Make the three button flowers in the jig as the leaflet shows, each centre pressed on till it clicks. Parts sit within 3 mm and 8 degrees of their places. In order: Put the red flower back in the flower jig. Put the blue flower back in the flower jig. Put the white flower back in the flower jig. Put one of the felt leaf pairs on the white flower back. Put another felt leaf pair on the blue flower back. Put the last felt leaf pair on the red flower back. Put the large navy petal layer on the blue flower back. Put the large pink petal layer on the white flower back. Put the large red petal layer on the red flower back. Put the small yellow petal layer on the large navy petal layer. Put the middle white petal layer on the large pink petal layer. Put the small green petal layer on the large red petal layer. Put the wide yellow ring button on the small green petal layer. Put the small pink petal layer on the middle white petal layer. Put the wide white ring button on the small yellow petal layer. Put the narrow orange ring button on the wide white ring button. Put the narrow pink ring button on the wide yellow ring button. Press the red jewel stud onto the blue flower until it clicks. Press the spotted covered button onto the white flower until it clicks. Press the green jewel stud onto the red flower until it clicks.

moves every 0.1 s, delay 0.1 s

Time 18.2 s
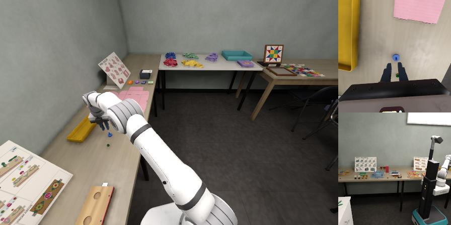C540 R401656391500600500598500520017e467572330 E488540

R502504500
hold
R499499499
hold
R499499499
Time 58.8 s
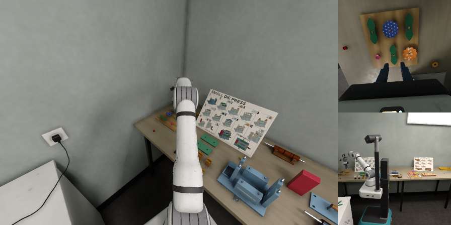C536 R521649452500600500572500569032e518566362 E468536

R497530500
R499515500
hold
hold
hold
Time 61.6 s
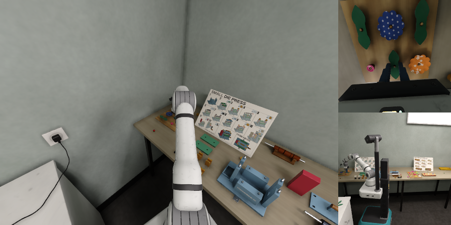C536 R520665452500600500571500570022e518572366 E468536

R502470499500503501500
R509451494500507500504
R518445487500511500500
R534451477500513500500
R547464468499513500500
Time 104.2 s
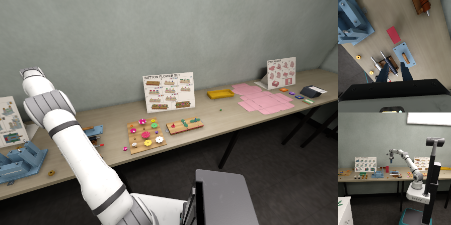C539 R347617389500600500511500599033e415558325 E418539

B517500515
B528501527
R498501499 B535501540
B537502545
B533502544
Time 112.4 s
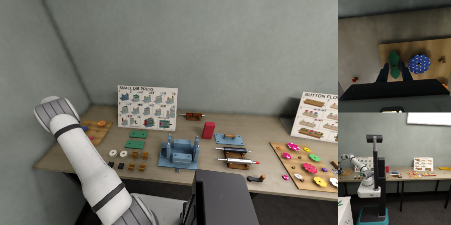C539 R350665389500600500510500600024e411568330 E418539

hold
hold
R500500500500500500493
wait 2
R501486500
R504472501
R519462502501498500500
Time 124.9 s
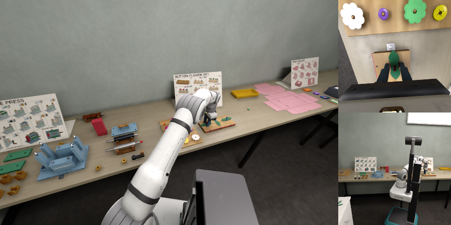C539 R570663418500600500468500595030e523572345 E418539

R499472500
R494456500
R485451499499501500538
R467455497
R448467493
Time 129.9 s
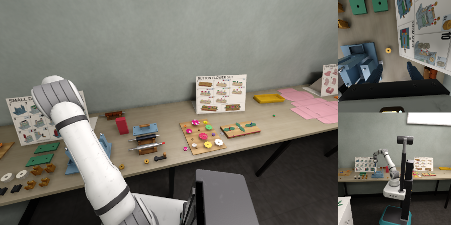C539 R368637392500600500478500598068e425550326 E418539

B555505537
B553505534
B551506529
B547506522
B543507515
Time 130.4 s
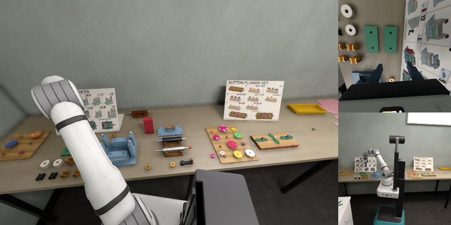C539 R368637392500600500478500598068e425550326 E418539

R501500501 B537507510
R502499501 B531508505
B524508502
B517509497
B509509493
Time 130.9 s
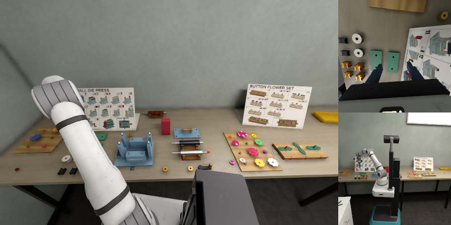C539 R368637392501600500478500598068e426550326 E418539

B504510493
B506509495
B514509499
B523509504
B531509505
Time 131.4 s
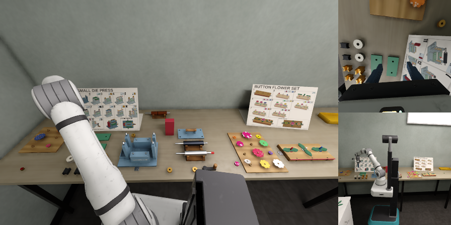C539 R368637392500600500478500598068e425550326 E418539

B538509506
B543509507
B547508508
B550508508
B551508509
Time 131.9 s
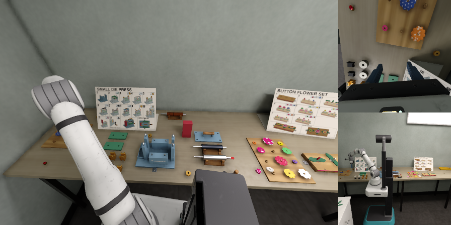C539 R368637392500600500478500598068e425550326 E418539

B549508509
B545508507
B541508505
B535509501
B528509498
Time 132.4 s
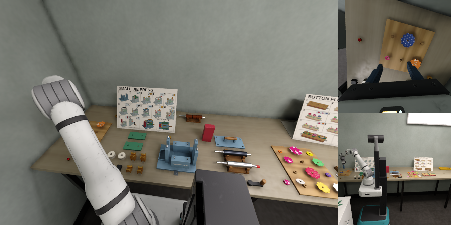C539 R368637393500600500478500598068e426550326 E418539

B519509494
B510510489
hold
hold
hold
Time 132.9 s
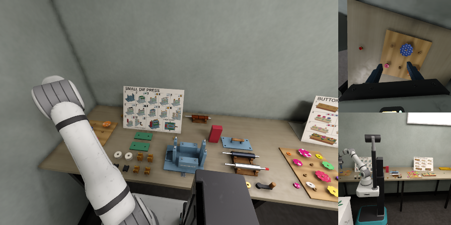C539 R368637392500600500478500598068e425550326 E418539

hold
hold
hold
hold
hold
R495509508 B500500500
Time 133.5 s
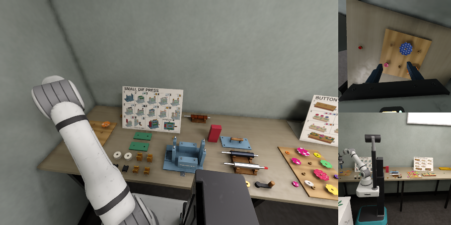C539 R368637392500600500478500598068e425550326 E418539

R489520516
R482534525
R481539527
R486537521
R492529512
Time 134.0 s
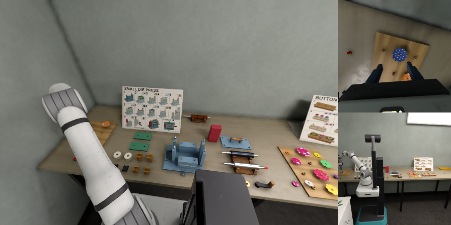C539 R361650402501600499478501598068e418566335 E418539

R497515504
R499505501
hold
R500500500
hold
R500506500
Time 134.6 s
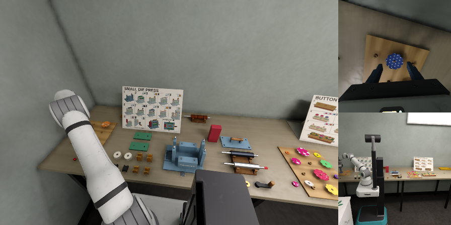C539 R360656404500600500478500598068e417569337 E418539

R501517500
R501523500
R500519500
R500509500501500501500
hold
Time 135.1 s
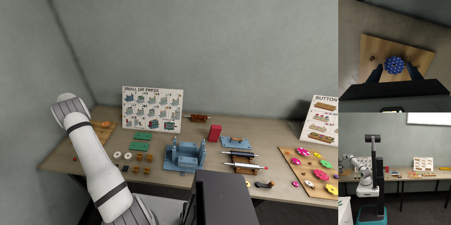C539 R360664404500600500478500598068e416572338 E418539

R500500500
hold
R500500500500500500484
hold
hold
hold
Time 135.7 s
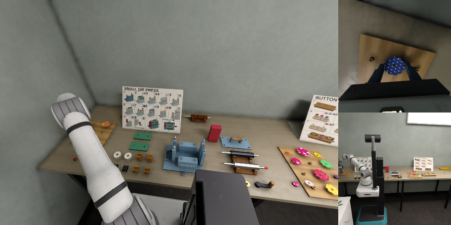C539 R360664404500600500478500598056e416572338 E418539

hold
R500500500500500500495
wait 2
R501486500500502500500
R504471500500503500500
R519458501500507500500
R538459502499511499500
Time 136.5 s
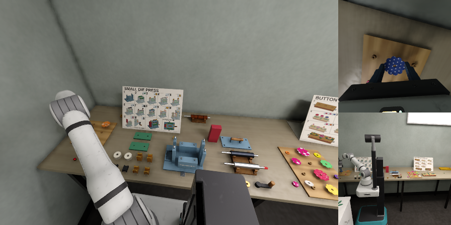C539 R362655404500600501483499599056e419566336 E418539

R554466503499513500500
R563476503500512500500
R567482504500512500500
R568482504500512499500
R568482504499512499500
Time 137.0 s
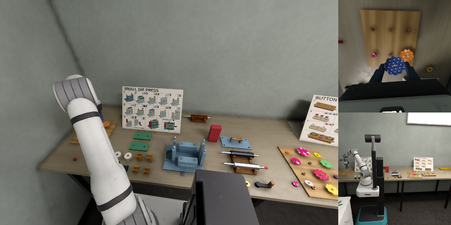C539 R393642406499600500505500600056e437548332 E418539

R568482503500512499500
R568482504500512499500
R567482504500512499500
R567483504499512500500
R567483504500512500500
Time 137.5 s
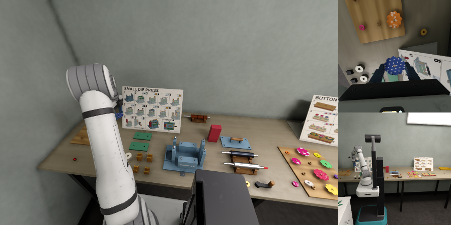C539 R427633408500600500526500597056e455537327 E418539

R567482504500512499500
R567482504500511499500
R566483504500511499500
R563484504500511500500
R550487503500509500500
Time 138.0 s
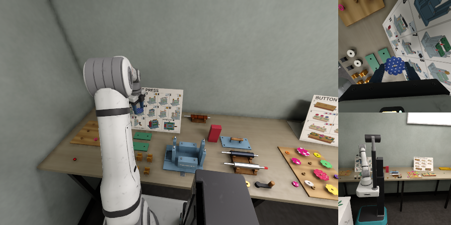C539 R461624410499600500545500589056e469533324 E418539

R535491503500506499500
R517495502500503499500
R506498500
hold
hold
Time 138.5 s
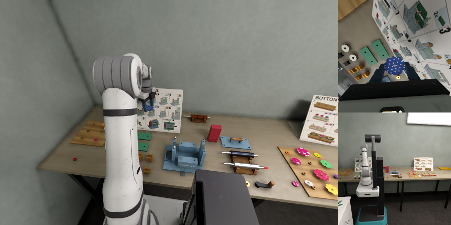C539 R470622411500600500550500587056e473532323 E418539

hold
B499500500
B497500499
B493500497
B489500495
B485500493
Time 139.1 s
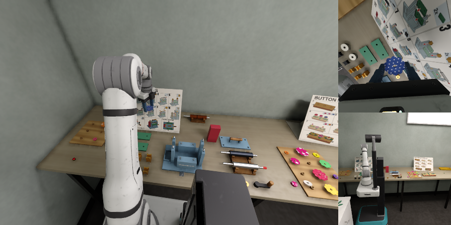C539 R470622411500600500550500587056e473532323 E418539

B481500490
B477500488
B474500486
B470500484
B467501483
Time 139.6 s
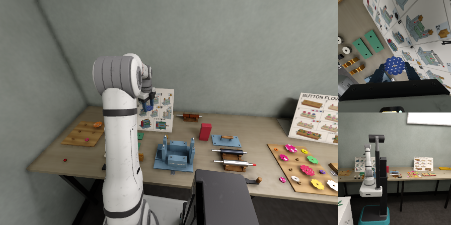C539 R470622411500600500550500587056e473532323 E418539

B463501482
B460501481
R501500500 B457501479
B454501478
B451501476
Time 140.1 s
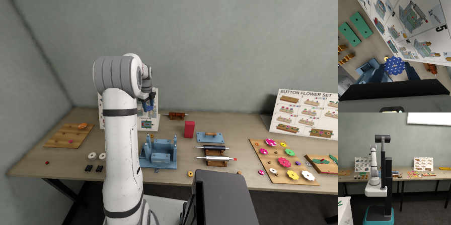C539 R471622411500600500550500587056e473532323 E418539

B448502475
B446502474
B444502475
B443502474
B441503473
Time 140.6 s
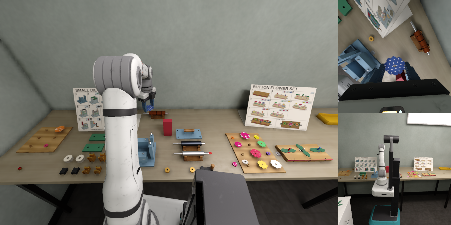C539 R471622411500600500550500587056e473532323 E418539

B440503472
B438503472
B437504473
B436504474
B436503476
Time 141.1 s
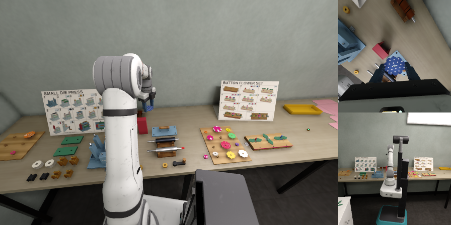C539 R471622411500600500550500587056e473532323 E418539

B436503478
B436503479
B436504478
B437503479
B438503480
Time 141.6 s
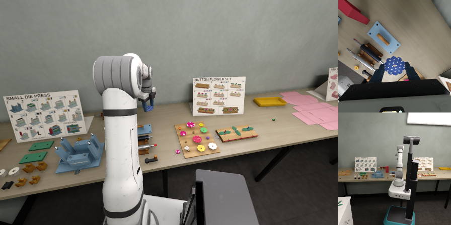C539 R470622411500600500550500587056e472532323 E418539

B439503480
B441504480
B442504481
R499500500 B443504482
B445504483
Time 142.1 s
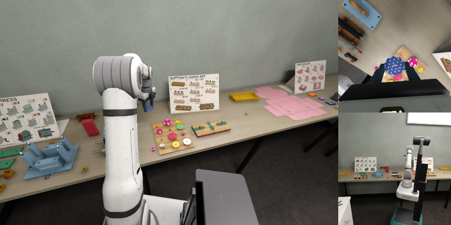C539 R470622411500600500550500587056e472532323 E418539

B448504483
B450504485
B452504486
B455504488
B458504491
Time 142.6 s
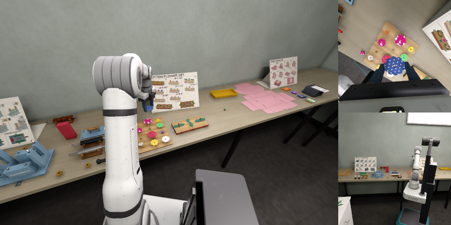C539 R470622411500600500550500587056e472532323 E418539

B461504493
B464504495
B468504497
B472504499
B475504501
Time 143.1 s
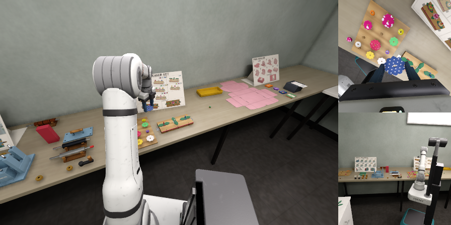C539 R470622411500600500550500587056e472532323 E418539

B478504502
B482504502
B486504502
B490504502
hold
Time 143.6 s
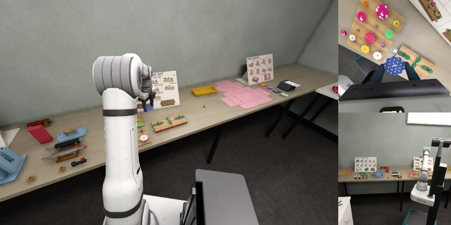C539 R470622411500600500550500587056e472532323 E418539

hold
hold
R512506506 B500500500
R525513512
R539521520
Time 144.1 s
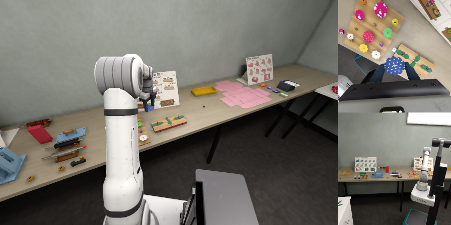C539 R475624413500600500550500587056e475534326 E418539

R548525525
R554528527500501500500
R553529527
R554529527
R554529527
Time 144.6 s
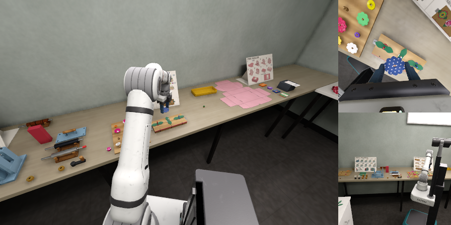C539 R500638426499600499550501586056e486547341 E418539

R552531527
R547532524501501499500
R533531517
R519526510
R506515504
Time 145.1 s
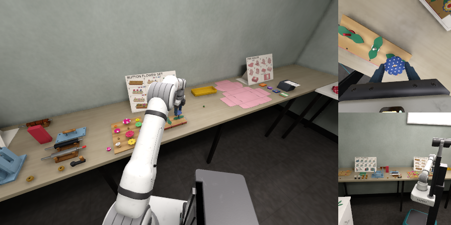C539 R520653436500600500551500586056e496564352 E418539

R502506501
hold
hold
hold
R500501500
R500503500
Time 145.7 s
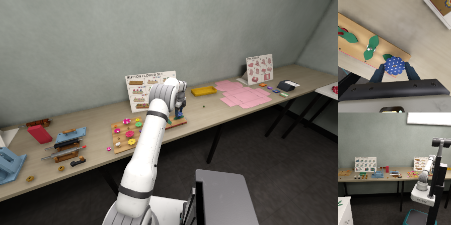C539 R521655436500600500551500586056e497565352 E418539

R500505500
R500506500
R500506500
R500506500
R500506500
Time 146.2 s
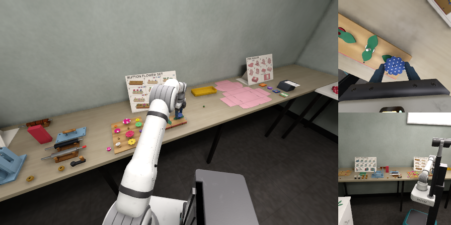C539 R521658436500600500551500586056e497566353 E418539

R500506500
R500506500
R500506500
R500506500
R500506500
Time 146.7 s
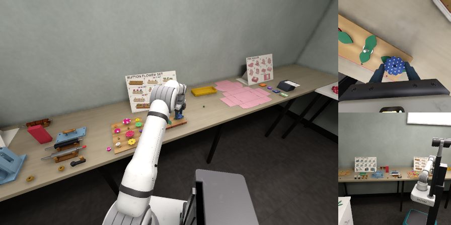C539 R521661436500600500551500586056e497567354 E418539

R500505500
hold
R500500500500500500510
hold
hold
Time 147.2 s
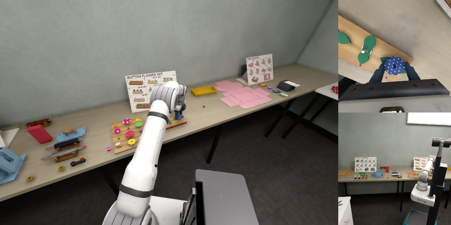C539 R521662436500600500551500586063e497568354 E418539

hold
hold
hold
R500486500
R497474500
R481469498500500500503
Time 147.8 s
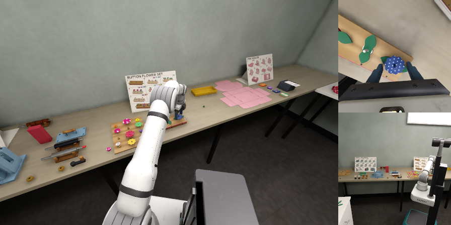C539 R521657436500600500551500586066e497566353 E418539

R462476496
R444485494
R435494493
R430499493
R429500493
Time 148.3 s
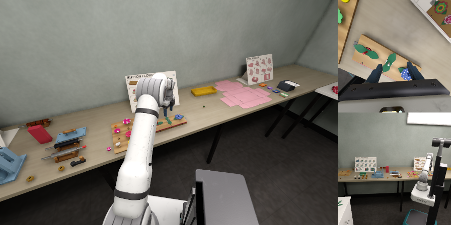C539 R494651434500600500551500586069e483556349 E418539

R430500493
R431500492
R430500493500499500500
R430499493
R430499493
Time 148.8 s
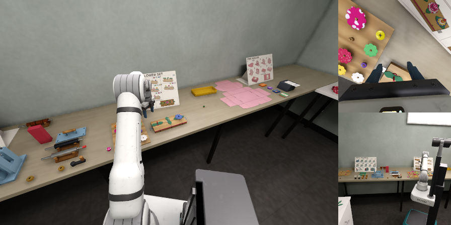C539 R458650430501600500551499586069e466553346 E418539

R431501492
R432503492
R436505493
R452512495
R471517497
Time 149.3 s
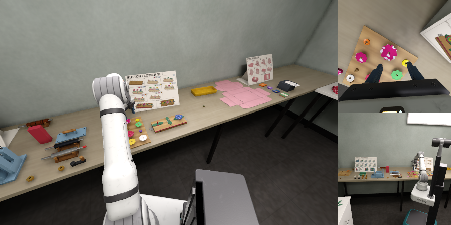C539 R426653426501600500550499586069e451556345 E418539

R488513499
hold
R500500500
hold
hold
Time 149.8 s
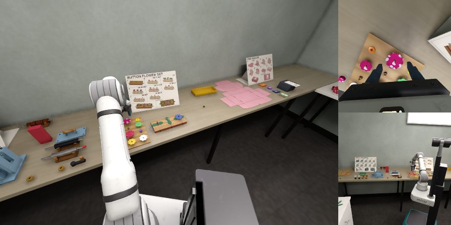C539 R423656426500600500550500586069e449557346 E418539

hold
R499511500
R499522500
R499523500
R500514500
R500506500
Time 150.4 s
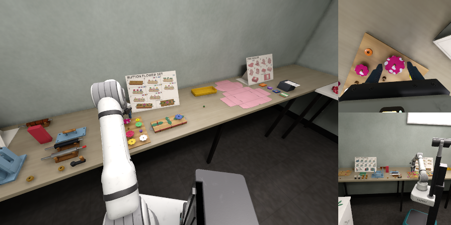C539 R423664426500600500550500586069e448561348 E418539

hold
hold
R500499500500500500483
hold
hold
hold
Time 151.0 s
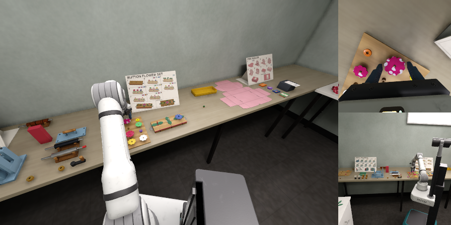C539 R422664426500600500550500586061e448561349 E418539

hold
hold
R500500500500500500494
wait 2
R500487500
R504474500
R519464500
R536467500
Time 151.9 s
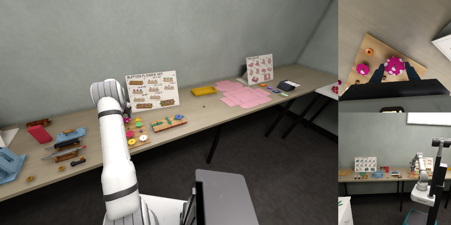C539 R424658426500600500550500586057e450557346 E418539

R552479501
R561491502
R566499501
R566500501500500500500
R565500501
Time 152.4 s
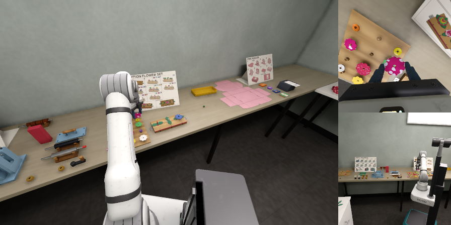C539 R452650427500600500550500586057e465550344 E418539

R565500502
R565499502
R565500501
R564503501
R559507501
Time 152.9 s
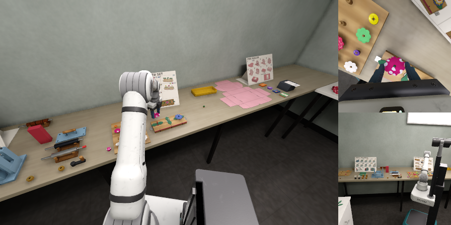C539 R485650427500600500550500586057e481551345 E418539

R543513501
R525516500
R510513500
hold
hold
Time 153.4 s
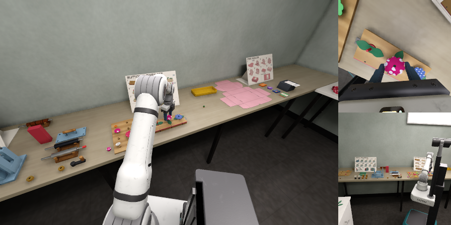C539 R501656428500600500550500586057e487554347 E418539

hold
R500501500
R500503500
R500505500
R500505500
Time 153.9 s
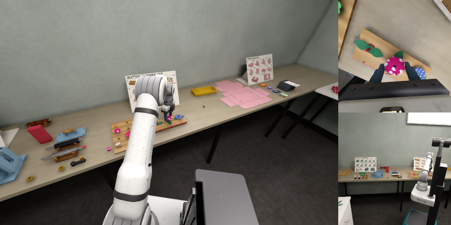C539 R501657428500600500550500586057e487555347 E418539

R500506500
R500506500
R500506500
R500505500
R500506500
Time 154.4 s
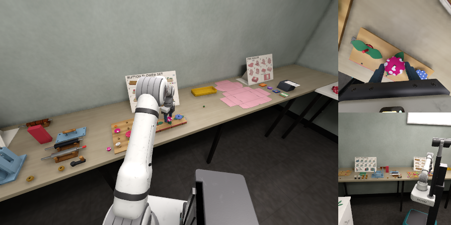C539 R501660428500600500550500586057e487556348 E418539

R500505500
R500503500
R500501500500500500510
R500500500500500500509
hold
